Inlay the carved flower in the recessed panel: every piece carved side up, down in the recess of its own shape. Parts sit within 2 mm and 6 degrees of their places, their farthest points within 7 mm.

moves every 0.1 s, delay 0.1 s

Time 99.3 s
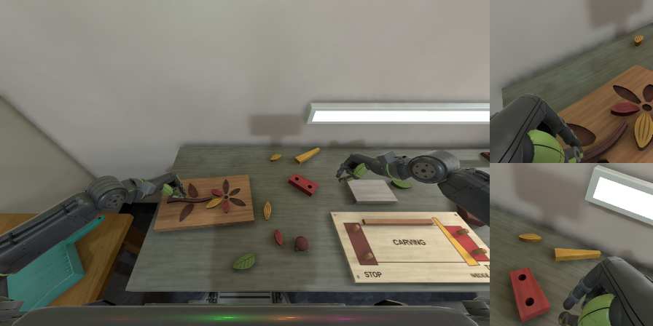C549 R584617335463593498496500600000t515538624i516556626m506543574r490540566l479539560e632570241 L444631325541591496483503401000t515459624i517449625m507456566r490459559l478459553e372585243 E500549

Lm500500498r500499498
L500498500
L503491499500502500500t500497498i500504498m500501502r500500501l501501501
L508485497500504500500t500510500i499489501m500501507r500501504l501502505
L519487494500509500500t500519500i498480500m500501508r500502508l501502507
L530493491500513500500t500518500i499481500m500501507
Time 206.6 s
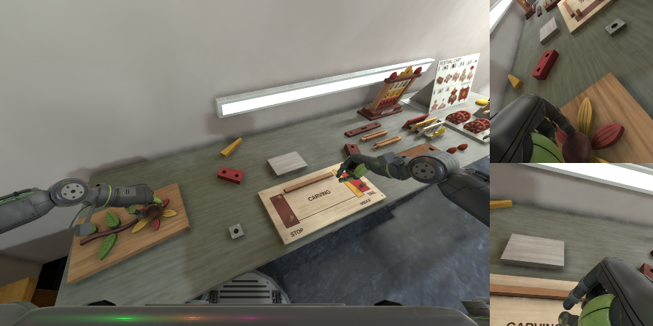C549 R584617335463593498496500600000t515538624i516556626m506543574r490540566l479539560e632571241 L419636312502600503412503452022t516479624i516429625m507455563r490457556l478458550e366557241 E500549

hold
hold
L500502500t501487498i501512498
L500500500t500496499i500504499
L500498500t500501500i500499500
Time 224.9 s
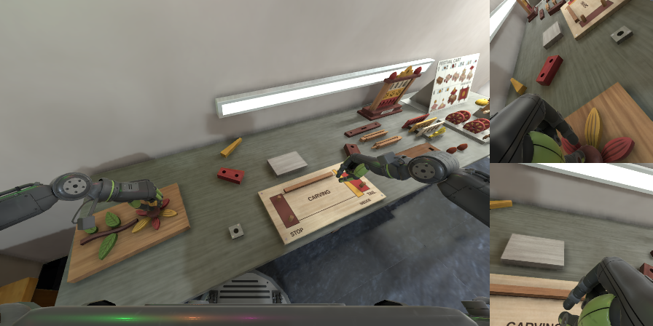C549 R584617335463593498496500600000t515538624i516556626m506543574r490540566l479539560e632571241 L423633314504600502412504452001t515465624i516441625m506456574r490460566l479461559e366558243 E500549

L497483505t500501500
L498487503
hold
hold
hold
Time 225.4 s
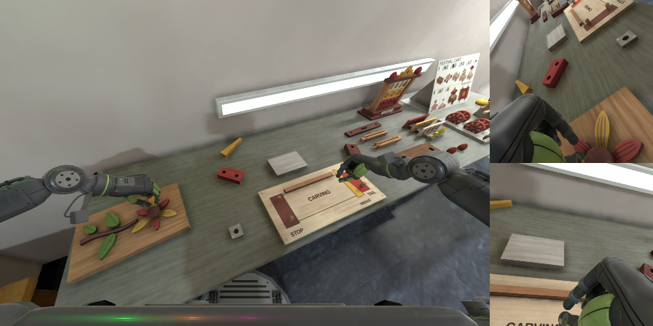C549 R584617335463593498496500600000t515538624i516556626m506543574r490540566l479539560e632570241 L422628315504600502412505452002t515466624i516441625m506456574r490460566l479461559e366557242 E500549

Rt500487500i499512500 L499495502499498499500t500513500i499487500
Rt500480500i499520500 L498491505497496498500t500521500i499479500
L496490509496493498500
L495492513494491497500i500490500
L494492516493488496500
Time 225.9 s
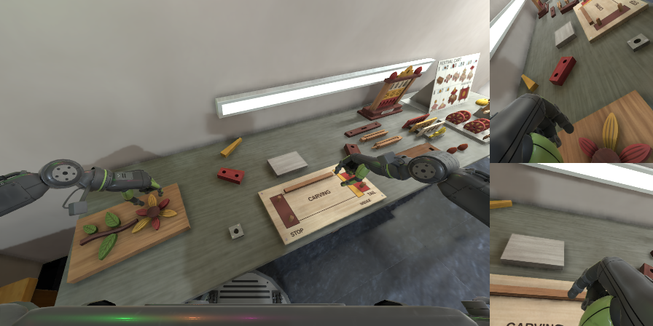C549 R584617335463593498496500600024t515520624i515575626m507543574r490540566l479539560e632570241 L421625318507600497417504445031t515485624i515421625m506456574r490460566l479461559e366557242 E500549

L493492517492487495500
L493492517492487495500
L492492518493486495500
L492492517494486494500
L493492516494487494500
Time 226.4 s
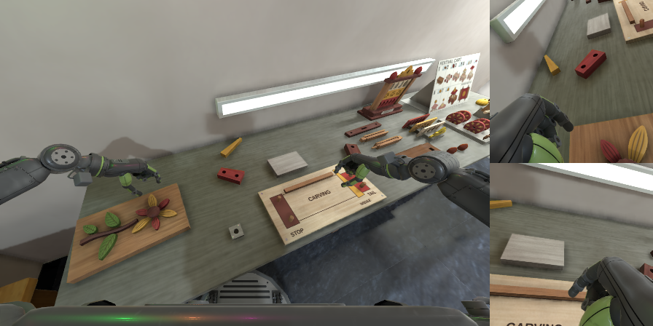C549 R584617335463593498496500600027t515518624i515576626m507543574r490540566l479539560e632570241 L417621328518597486434502425034t515487624i515420625m506456574r490460566l479461559e367560247 E500549

L493492516494487494500e501500508
L493493514495488494500
L495494511497491495500
L497496507498494497500
L498497503499497498500
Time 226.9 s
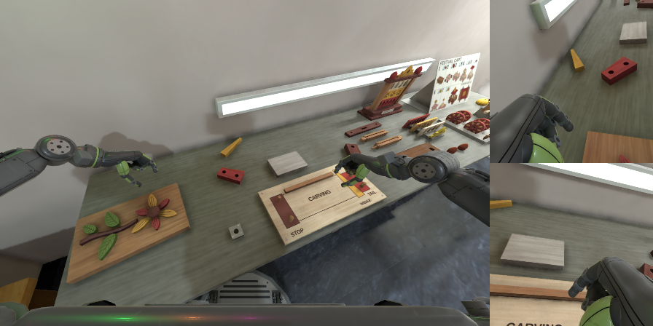C549 R584617335463593498496500600027t515518624i515576626m507543574r490540566l479539560e632570241 L415617335532593482451500413034t515487624i515420625m506456574r490460566l479461559e367561251 E500549

hold
hold
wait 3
R501499500
hold
hold
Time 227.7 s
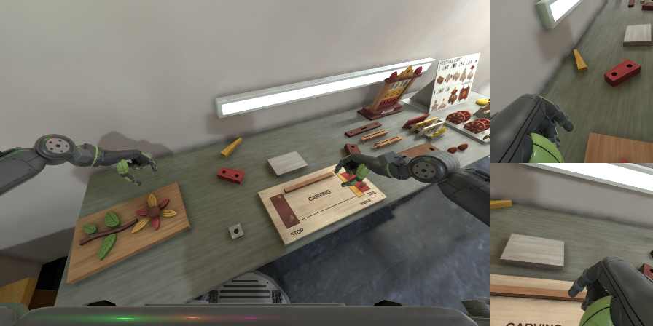C549 R585617335463593498496500600027t515518624i515576626m507543574r490540566l479539560e632570241 L414617335533593482452500412034t515487624i515420625m506456574r490460566l479461559e368561251 E500549

hold
hold
hold
hold
hold
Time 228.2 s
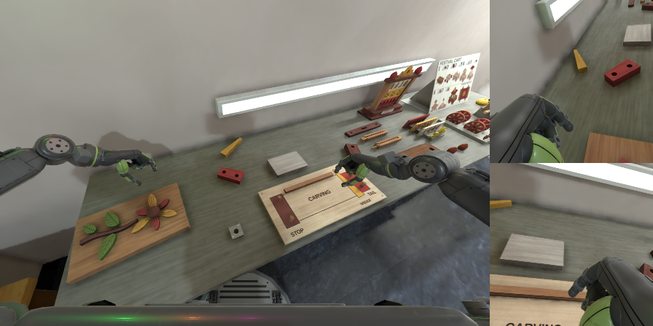C549 R585617335463593498496500600027t515518624i515576626m507543574r490540566l479539560e632570241 L414617335533593482452500412034t515487624i515420625m506456574r490460566l479461559e368561251 E500549

hold
hold
hold
hold
hold
